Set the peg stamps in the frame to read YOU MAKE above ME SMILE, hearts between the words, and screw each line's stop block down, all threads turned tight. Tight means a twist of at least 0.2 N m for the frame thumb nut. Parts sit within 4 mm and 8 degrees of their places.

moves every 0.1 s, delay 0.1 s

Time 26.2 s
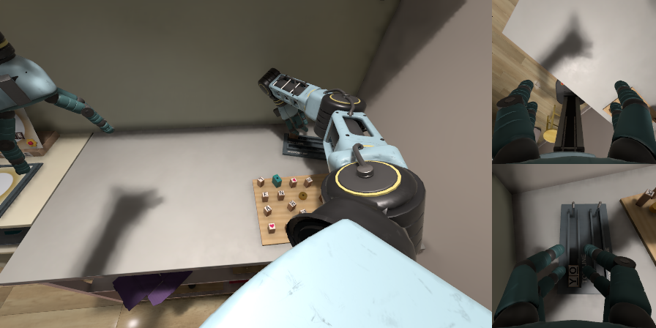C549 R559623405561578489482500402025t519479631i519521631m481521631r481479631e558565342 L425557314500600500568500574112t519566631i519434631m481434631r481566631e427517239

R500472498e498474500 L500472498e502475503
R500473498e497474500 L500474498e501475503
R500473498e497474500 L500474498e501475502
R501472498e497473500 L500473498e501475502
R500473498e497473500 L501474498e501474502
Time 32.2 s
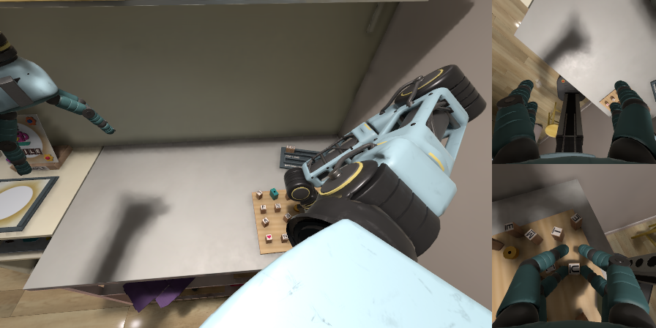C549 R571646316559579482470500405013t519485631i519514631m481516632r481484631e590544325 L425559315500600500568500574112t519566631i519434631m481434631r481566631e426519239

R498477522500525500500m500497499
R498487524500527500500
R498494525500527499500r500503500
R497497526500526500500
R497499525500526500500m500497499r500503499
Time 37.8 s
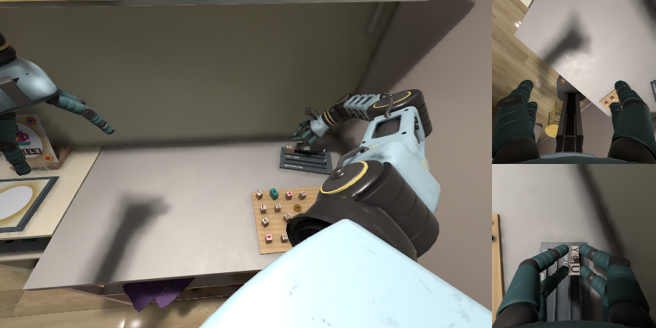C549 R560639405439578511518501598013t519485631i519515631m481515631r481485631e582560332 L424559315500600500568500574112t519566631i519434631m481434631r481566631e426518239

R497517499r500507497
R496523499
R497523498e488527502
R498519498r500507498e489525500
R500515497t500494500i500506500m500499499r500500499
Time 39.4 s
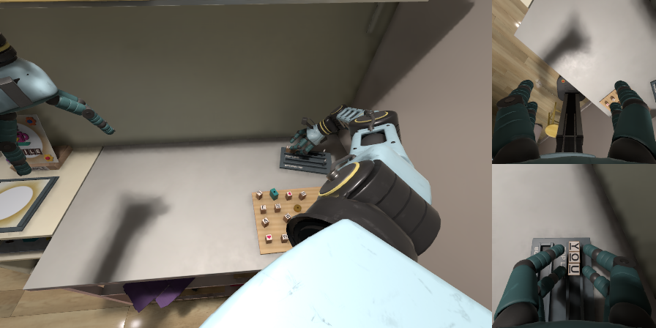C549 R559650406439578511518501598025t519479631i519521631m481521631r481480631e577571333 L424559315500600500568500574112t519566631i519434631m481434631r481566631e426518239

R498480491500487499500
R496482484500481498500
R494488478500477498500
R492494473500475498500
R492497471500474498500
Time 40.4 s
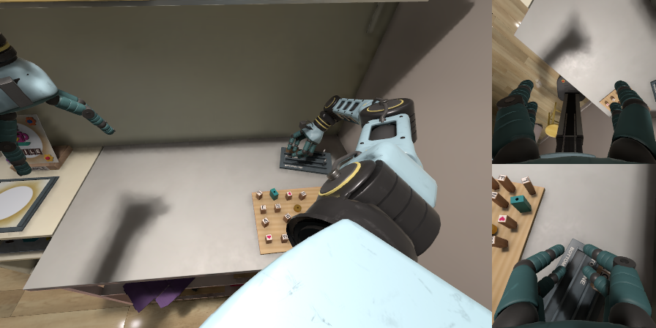C549 R554644389447582478462500592025t519479631i519521631m481521631r481480631e580563332 L424559315500600500568500574112t519566631i519434631m481434631r481566631e426518239

R493499469501474498500
R493499469501474498500
R493499470501474499500
R493499470501475499500
R493499470501475499500
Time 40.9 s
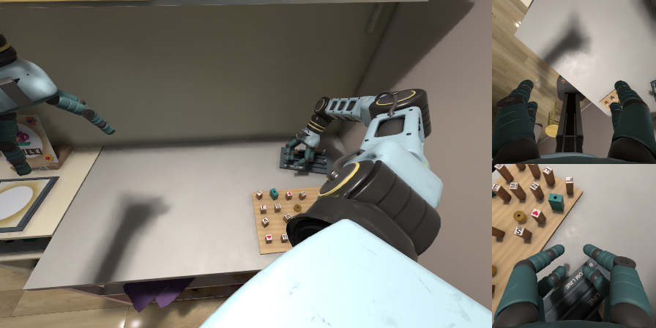C549 R552644377460584463432500573025t519479631i519521631m481521631r481480631e583558332 L424559315500600500568500574112t519566631i519434631m481434631r481566631e426518239

R493499470501475499500
R494498471501474499500
R494499471501474499500
R494499471502474499500
R493499471502475499500
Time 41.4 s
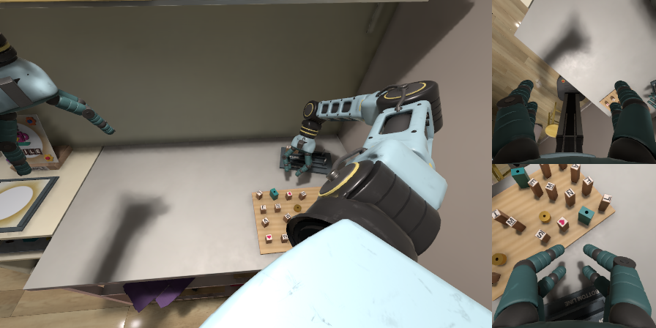C549 R550644366477585453410500544025t519479631i519521631m481521631r481480631e584554331 L424559315500600500568500574112t519566631i519434631m481434631r481566631e426518239

R494499471502475499500
R494499471502475499500
R494499471502475500500
R494499471502475500500
R494499471502475500500
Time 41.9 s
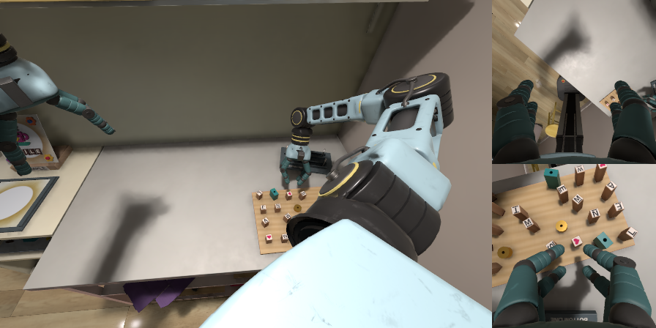C549 R547644354495587451401500510025t519479631i519521631m481521631r481480631e585550330 L425559315500600500568500574112t519566631i519434631m481434631r481566631e426519239

R494499472502475500500
R495500475502475500500
R496502479501479500500
R497504486501485500500
R499504492
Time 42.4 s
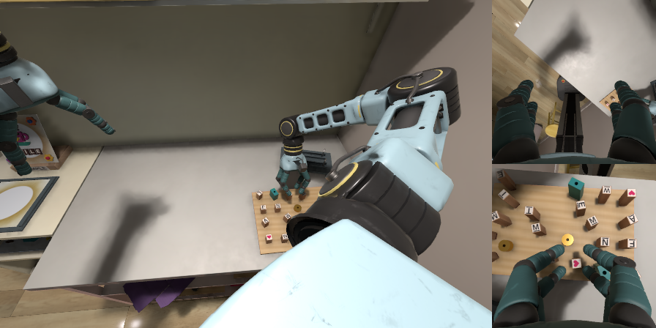C549 R546645345511588454403500477025t519479631i519521631m481521631r481480631e585549330 L425559315500600500568500574112t519566631i519434631m481434631r481566631e426519239

R500503496500496501500
hold
R500500498
hold
hold
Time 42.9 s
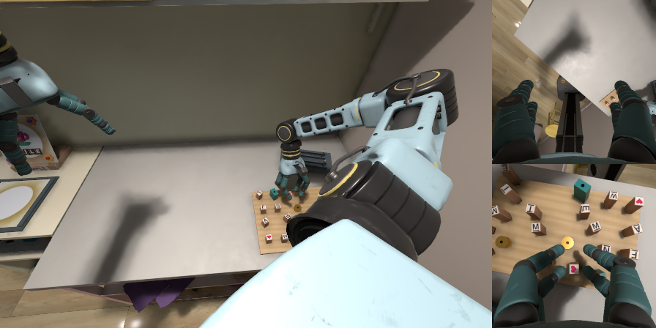C549 R546646344513588455404500472025t519479631i519521631m481521631r481480631e585550330 L425559315500600500568500574112t519566631i519434631m481434631r481566631e426519239

R500504499
R500510499
R500514499
R500514498t500505500i500495500m500496500r500504500
R500511499
R500508498t500505500i500495500m500496500
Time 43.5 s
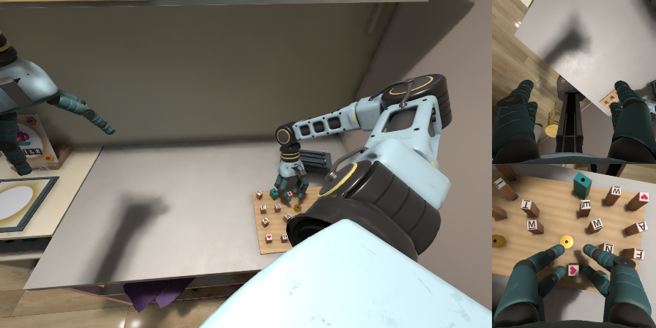C549 R546650344513588455404500472021t519482631i519519631m481519631r481481631e584553331 L425559315500600500568500574112t519566631i519434631m481434631r481566631e426519239

Rt500501500i500497499m500498500r500501500
Rt500505498i500493497m500493498r500506498
Rt500502499i500497499m500498499r500501499
R500498499t500504499i500494498m500494498r500506498
R501492501t500506498i500491497m500490496r500510497
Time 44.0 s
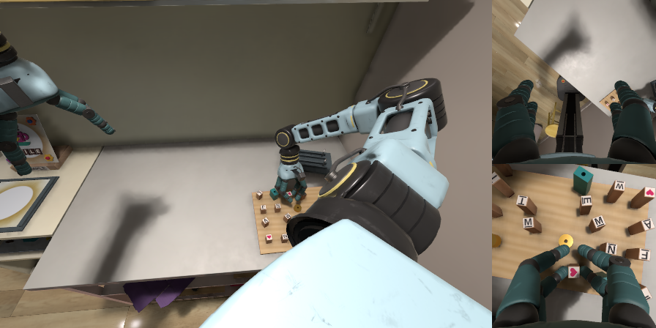C549 R545652344513588455404500472009t519487630i519512630m481516630r481484630e584554331 L425559315500600500568500574112t519566631i519434631m481434631r481566631e426518239

R502484504500497499500t500506498i500490496m500488496r500512496
R506473513500491499500t500496502i500506503m500500501r500500501
R510466523500485500500
R514468533500480500500i500508503r500501501
R517477540500477500500i500504501
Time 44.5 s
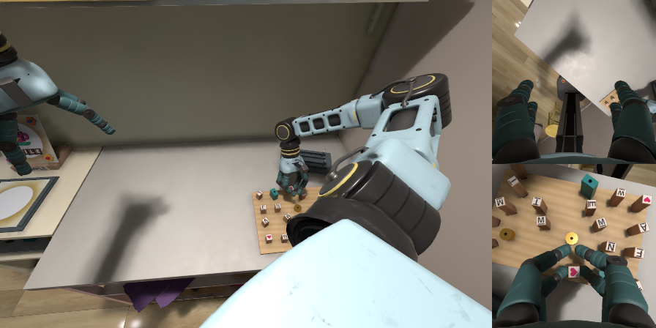C549 R548643349518588456407500462009t519486631i519512631m481516631r481484631e585551330 L425559315500600500568500574112t519566631i519434631m481434631r481566631e426518239

R519487543500476500500m500498500
R519494544500476500500r500502500
R519498544500476499500
R519499544501476499500r500503500
R519499545501476499500m500497499r500503499
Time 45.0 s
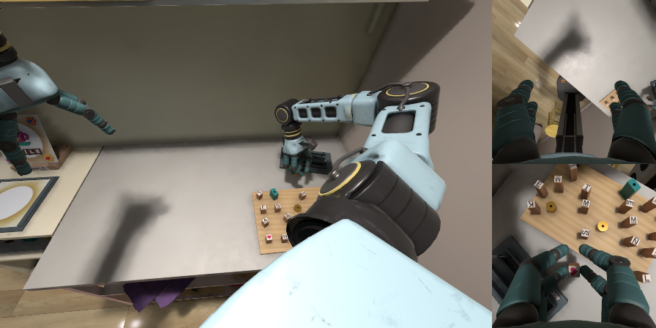C549 R555639367530588464424499434013t519486631i519515631m481516632r481484632e581558332 L425559315500600500568500574112t519566631i519434631m481434631r481566631e426518239

R519500545501475500500
R519500545501475500500
R519500545501475500500
R519500545501475499500r500503499
R518499545501475499500m500496499
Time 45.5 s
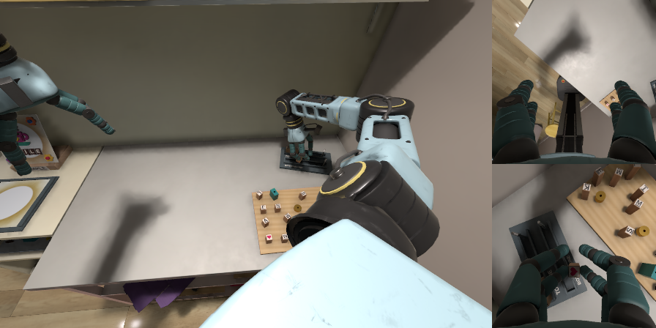C549 R563639386540588476450499413013t519486631i519515631m481516632r481484632e575566335 L425559315500600500568500574112t519566631i519434631m481434631r481566631e426518239

R517499543501476499500
R515500538501477499500m500496498r500503498
R511501527501482499500r500504498
R507501516502488499500
R503501507
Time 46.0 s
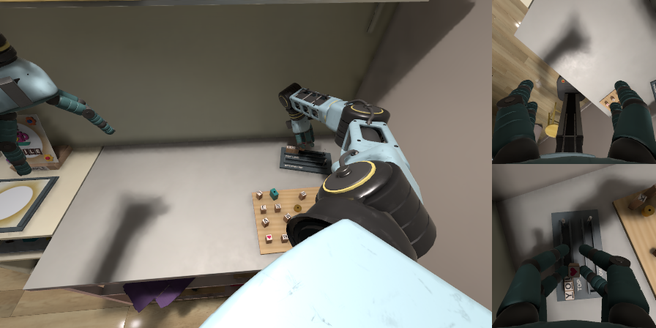C549 R569639402545588489478499402013t519486631i519515631m481515631r481484631e568571337 L425559315500600500568500574112t519566631i519434631m481434631r481566631e426518239

Rm500496499
hold
hold
Rm500495499
hold
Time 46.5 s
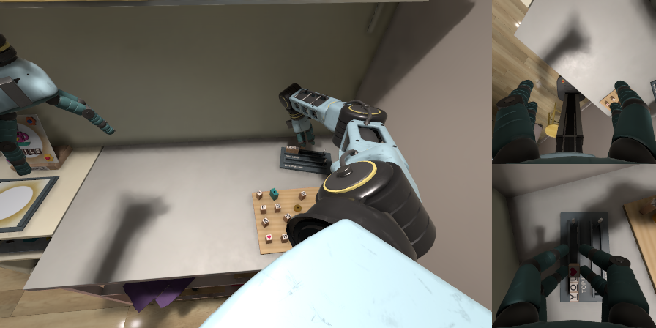C549 R570640403546588492481500402013t519486631i519515631m481516631r481485631e568571338 L425559315500600500568500574112t519566631i519434631m481434631r481566631e426518239

R499504498r500505499
R498512499500499500500
R497520499m500495498
R497523499
R498521498500500500500r500505498
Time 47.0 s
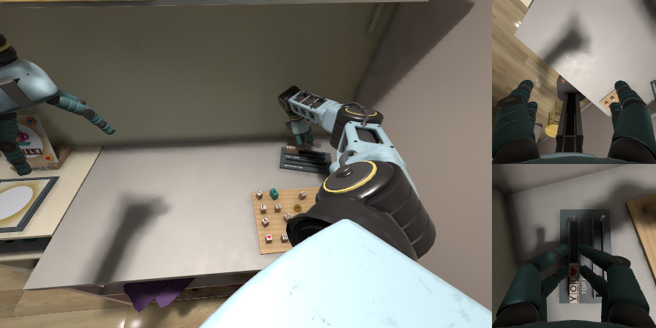C549 R569644404546588492482500402013t519486631i519515631m481515631r481485631e565574338 L425559315500600500568500574112t519566631i519434631m481434631r481566631e426518239

R499517498
R500511498t500493500i500506500m500502499r500498498
R500506498m500503499r500497499
R500503498m500504499r500497499
Rm500504500r500497500
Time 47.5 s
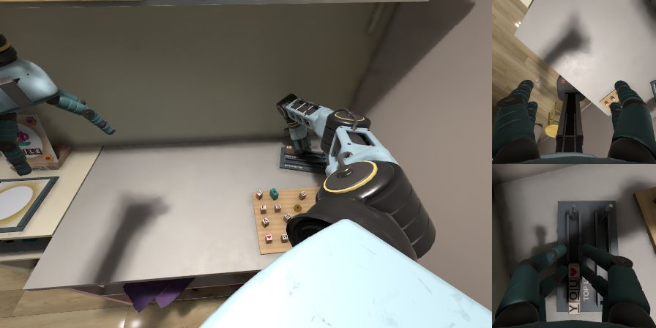C549 R569650404546588491482500402023t519480631i519519631m481517630r481483630e562576338 L425559315500600500568500574112t519566631i519434631m481434631r481566631e426518239

Rr500497501
Rm500502501
hold
hold
R500492498500499500500
R500486497500498500500
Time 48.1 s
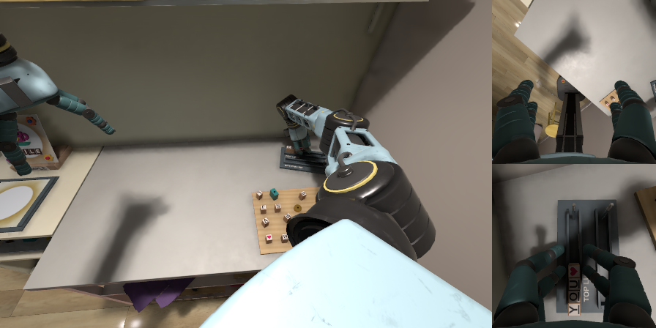C549 R569650404546588492482500402026t519479631i519521631m481521631r481479631e562576338 L425559315500600500568500574112t519566631i519434631m481434631r481566631e426518239

R502481494500494500500
R504481488500489500500
R509485474500485500500
R514491459500484500500
R517495446500483501500
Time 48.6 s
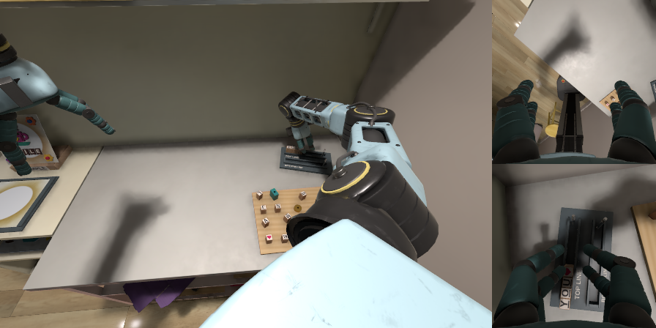C549 R572644398548588500497501400026t519479631i519521631m481521631r481479631e577566334 L425559315500600500568500574112t519566631i519434631m481434631r481566631e426518239

R519498438499483501500
R520499433498483501500
R521500431498484501500
R521500431498484501500
R522499431498484500500
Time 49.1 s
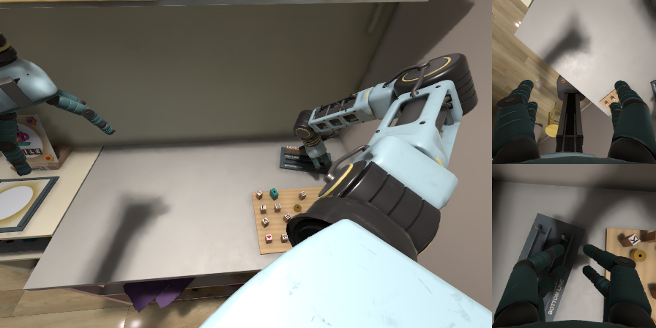C549 R579644374546588512522502402026t519479631i519521631m481521631r481479631e586539327 L424559315500600500568500574112t519566631i519434631m481434631r481566631e426519239

R522499432498484500500e502459482
R522499432498484500500e500465483
R521499433498484501500e500471484
R520500433499484501500e500476485
R518500437499484501500e502483486
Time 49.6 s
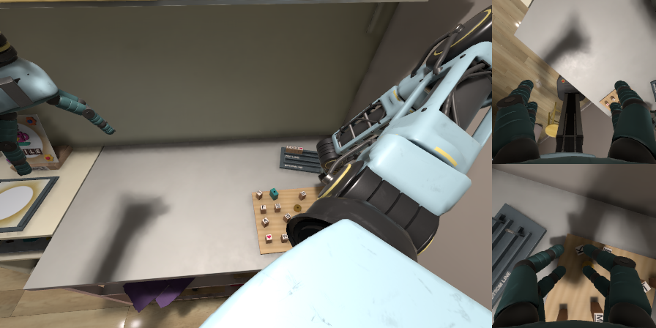C549 R588644348543588521544501410026t519479631i519521631m481521631r481479631e586524320 L424559315500600500568500574112t519566631i519434631m481434631r481566631e426519239

R516501444499485501500e504490488
R511503459499488501500
R506505475
R502504487499496500500
hold
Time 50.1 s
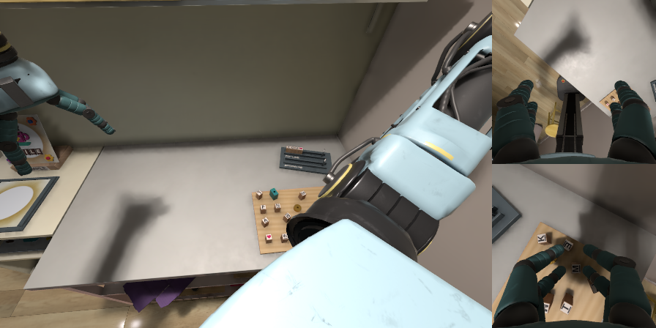C549 R592646333538588527557501418026t519479631i519521631m481521631r481479631e588522318 L424559315500600500568500574112t519566631i519434631m481434631r481566631e426519240

hold
hold
hold
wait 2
R501500500
hold
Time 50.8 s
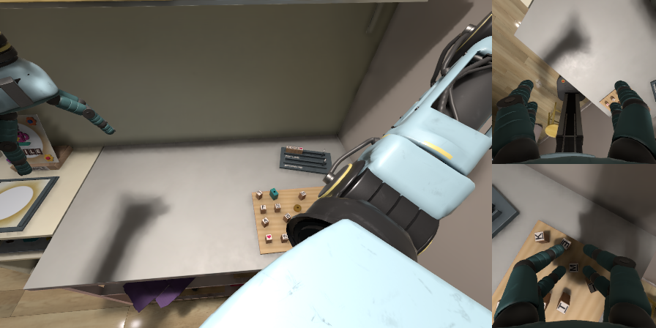C549 R592646333538588527557500418026t519479631i519521631m481521631r481479631e588522318 L424559315500600500568500574112t519566631i519434631m481434631r481566631e426519239

R501500500
hold
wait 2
R500505499
R500510498
R500514498
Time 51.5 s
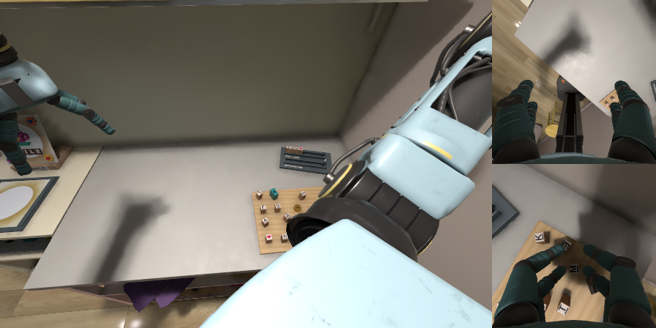C549 R593647333538588527557500418026t519479631i519521631m481521631r481479631e588524319 L424559315500600500568500574112t519566631i519434631m481434631r481566631e426519239

R500514498t500506500i500495500m500495500r500505500
R500511499
R500507499t500505500i500495500m500495500r500505500
R500504499t500504498i500494498m500494498r500506498
Rt500501500i500499500m500499500r500501500
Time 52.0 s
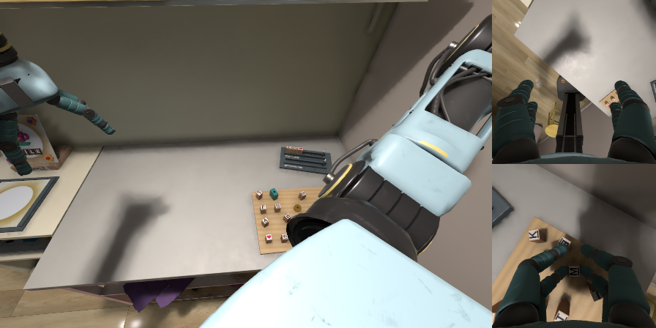C549 R593652333538588527557500418015t519485631i519516631m481516631r481484631e589528320 L424559315500600500568500574112t519566631i519434631m481434631r481566631e426519239

Rm500498500r500501500
R500499499
R499493501500501500500
R498485505501503500500r500502500
R495473520501508500500
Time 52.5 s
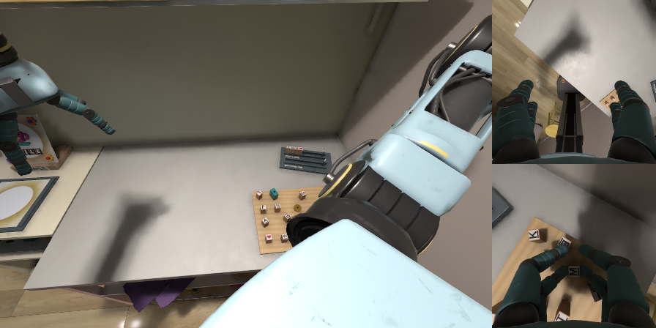C549 R592650334539588526557500418014t519485631i519515631m481516631r481484631e588527320 L424559315500600500568500574112t519566631i519434631m481434631r481566631e426519239

R492465536500513500500m500497500e489472492
R487468552500517500500m500497499r500503499e488481499
R484477561500520500500e491497507
R482487566501521500500e496515515
R480494567501521501500m500497499r500503499
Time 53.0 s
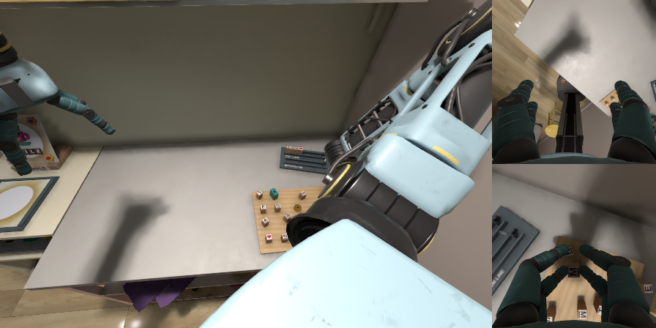C549 R588640354545588517537500407014t519485631i519515631m481516631r481484631e585522321 L424559315500600500568500574112t519566631i519434631m481434631r481566631e426519240

R480497567501521501500
R480499567500521501500r500504499
R480499567500521501500
R481499567501521501500
R482499566501521500500m500496499
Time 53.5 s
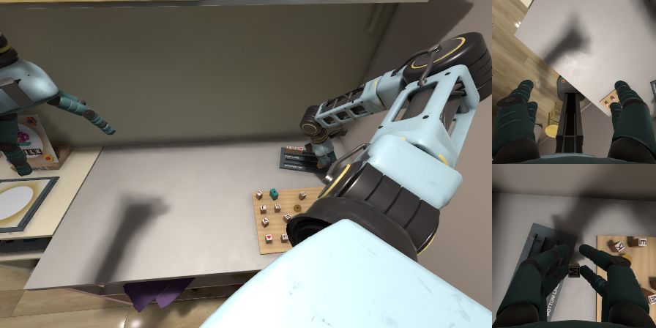C549 R580639382547588504508500400014t519485631i519515631m481516631r481484631e585542329 L424559315500600500568500574112t519566631i519434631m481434631r481566631e426519239

R484500563501521500500
R488502549500520500500
R491504533500517499500m500496498
R493503517r500504498
R495501507501505498500
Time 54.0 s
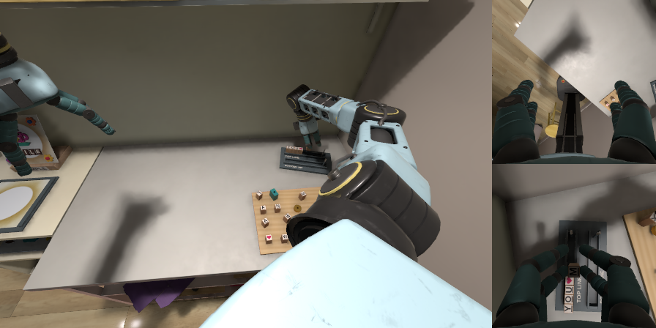C549 R575640402545589491483499401014t519485631i519515631m481515631r481484631e572571335 L424559314500600500568500574112t519566631i519434631m481434631r481566631e426518238

Rr500505498
hold
Rm500495499
hold
hold
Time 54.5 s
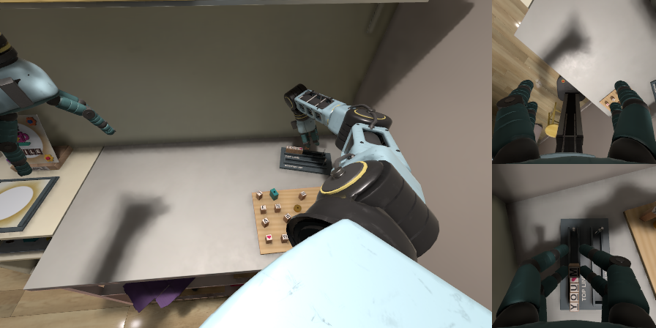C549 R574640403546588491482500402014t519485631i519515631m481515631r481485631e570572336 L425559315500600500568500574112t519566631i519434631m481434631r481566631e426518239

hold
R499508498r500505499
R498517499
R498523499
R498523499
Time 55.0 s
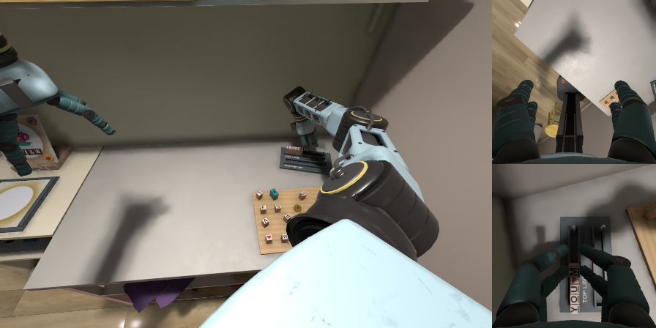C549 R574644403546588491481500402014t519485631i519515631m481515631r481485631e568575336 L425559315500600500568500574112t519566631i519434631m481434631r481566631e426518239

R498519498
R499514498t500494500i500505500m500500499r500500499
R500508498i500506500m500502499r500498499
R500504498m500503499r500497499
Rm500503499r500497499
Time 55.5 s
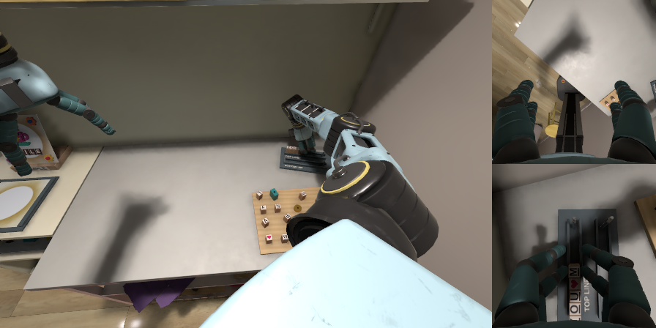C549 R574651403546588491482500402024t519480631i519520631m481517631r481483631e565578336 L425559315500600500568500574112t519566631i519434631m481434631r481566631e426518239

R500500498m500503500r500496500
Rm500503501
Rr500498501
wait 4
R500498497
hold
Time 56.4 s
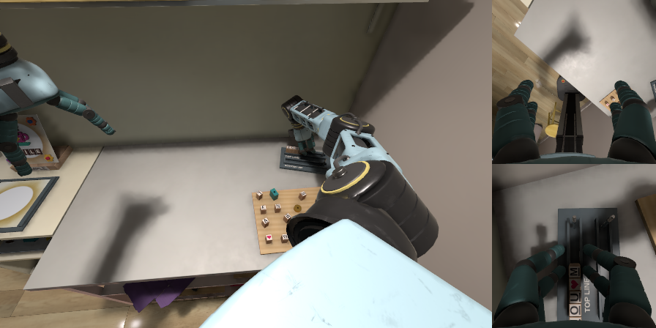C549 R574651403546588492482500402026t519479631i519521631m481521631r481479631e565578336 L425559315500600500568500574112t519566631i519434631m481434631r481566631e426518239

hold
hold
R500492498500499500500
R500486497500498500500
R498481494500494499500
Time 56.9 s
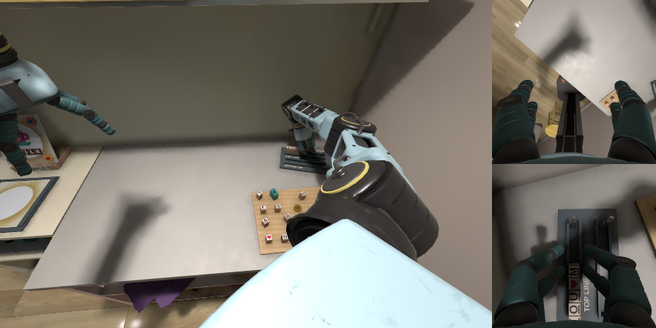C549 R574649403546588492482500402026t519479631i519521631m481521631r481479631e566577336 L425559315500600500568500574112t519566631i519434631m481434631r481566631e426518239

R494481489500491498500
R485485475500488497500
R475491459500487497500
R468496445499486497500
R464498437499486497500
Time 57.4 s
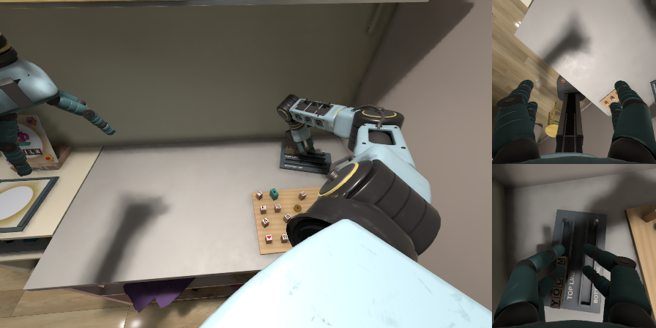C549 R567644393551586501498502400026t519479631i519521631m481521631r481479631e578568333 L425559315500600500568500574112t519566631i519434631m481434631r481566631e426518239

R462499434498486497500
R461500433498486497500
R462500433499486497500
R462500434499486497500
R462499434500486497500
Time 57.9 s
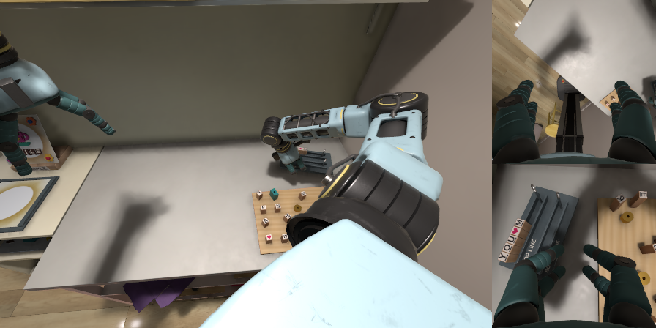C549 R552644368554583511519501402026t519479631i519521631m481521631r481479631e582561332 L425559315500600500568500574112t519566631i519434631m481434631r481566631e426519239

R461499434500486497500
R460499435500486497500
R461499436501487497500e485543498
R463499440501488497500e480545498
R465499444501488498500e475540500
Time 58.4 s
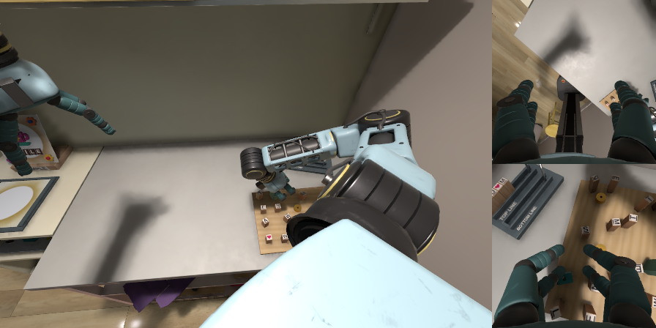C549 R536644343555581522537500407026t519479631i519521631m481521631r481479631e578573331 L425559315500600500568500574112t519566631i519434631m481434631r481566631e426519239

R466500447501488498500e464526510
R467500447501488498500e451510521
R473501455501489498500e447500524
R483503470501492498500e459498517
R491504484501495498500
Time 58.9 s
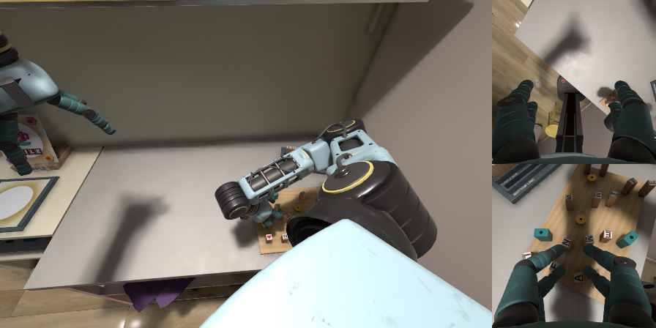C549 R524644324552579532552501415026t519479631i519521631m481521631r481479631e562580337 L425559315500600500568500574112t519566631i519434631m481434631r481566631e427519239

hold
hold
R500500498
hold
hold
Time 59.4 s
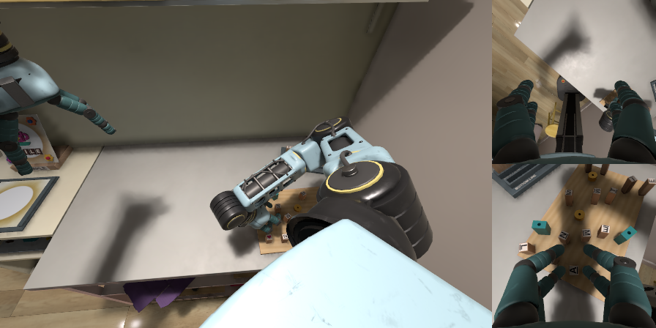C549 R523645322552578534554500416026t519479631i519521631m481521631r481479631e559580338 L425559315500600500568500574112t519566631i519434631m481434631r481566631e426519239

hold
hold
R500500499
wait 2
R500505499500499500500
R501510499
R501514499
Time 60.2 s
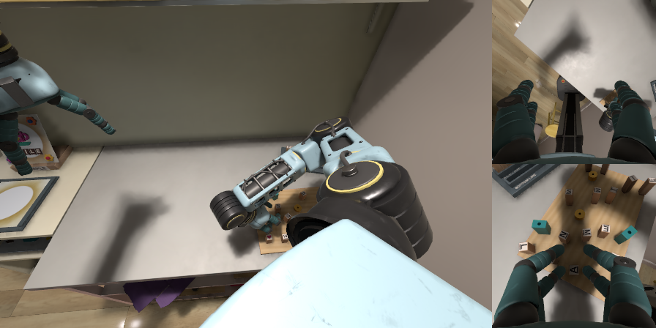C549 R523646322552578534554500416026t519479631i519521631m481521631r481479631e559580338 L425559315500600500568500574112t519566631i519434631m481434631r481566631e427519239

R501514499t500506500i500495500m500495500r500505500
R500511499
R500508499i500495500m500495500r500505500
Rt500504499i500495499m500494499r500505499
R500502499t500501500i500498500m500498500r500502500
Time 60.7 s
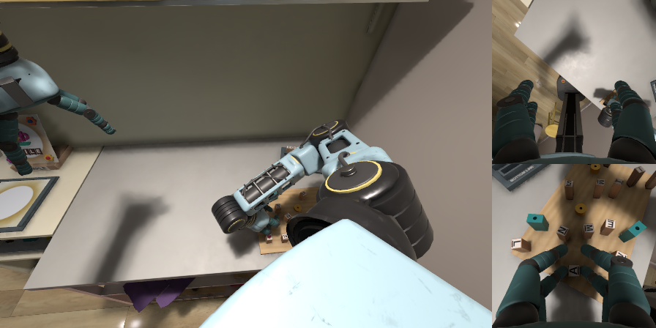C549 R523651323552578534554500416015t519485631i519516631m481516631r481484631e558582337 L425559315500600500568500574112t519566631i519434631m481434631r481566631e427519239

hold
R500499499t500499500r500502500
R500493499499500501500
R502485500499501502500m500498499
R508473509497504505500
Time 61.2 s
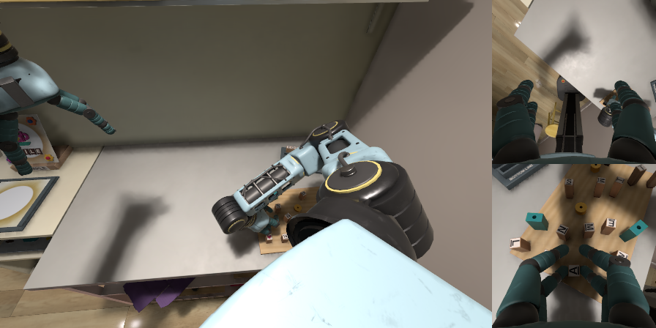C549 R523650323552579533554500416013t519485631i519515631m481516632r481484632e559581337 L425559315500600500568500574112t519566631i519434631m481434631r481566631e427519239

R516466520495508509500r500503499
R526469535493511512500m500497499
R535478546493512513500
R540488554494513513500
R542494558495513513500
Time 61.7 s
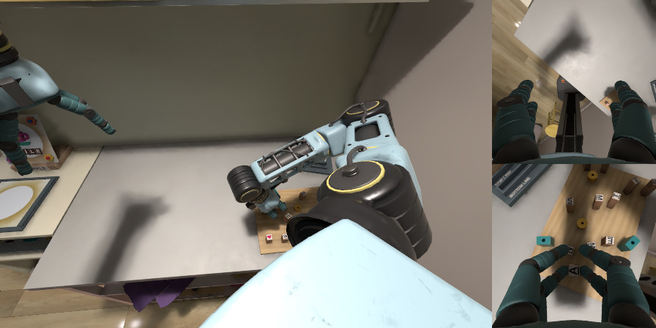C549 R532640334544588521543499410013t519485631i519515631m481516631r481484632e579561334 L425559315500600500568500574112t519566631i519434631m481434631r481566631e426519239

R542497558496515512500r500503498
R543498558498516511500r500504498
R542498558499517507500m500496499
R542498558501518504500
R541498557501518498500
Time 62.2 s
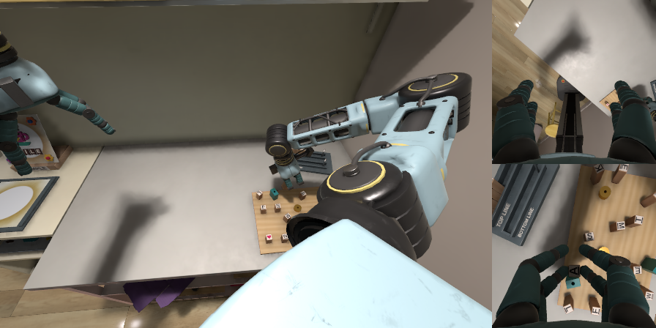C549 R548640358534594507523499403013t519485631i519515631m481516631r481485631e589548326 L425559315500600500568500574112t519566631i519434631m481434631r481566631e426519239

R540498557502518494500
R538498557502517490500r500504499
R538498556501515487500m500495499
R537498557501514485500
R536498556500513484500
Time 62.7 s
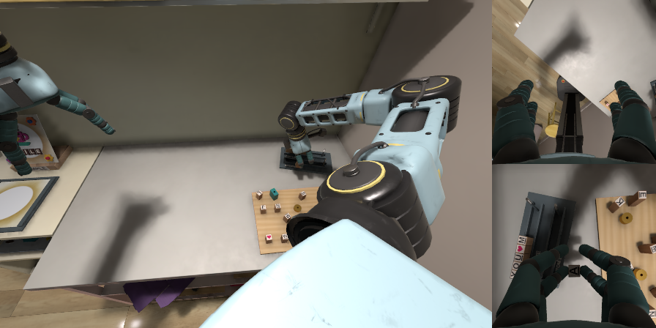C549 R565639382543590499499499400013t519485631i519515631m481516631r481485631e584555331 L424559315500600500568500574112t519566631i519434631m481434631r481566631e426518239

R534499553500512484500r500504499
R530499546499511484500m500495498e448534524
R520500531499508487500
R511499518500505491500r500505499
hold
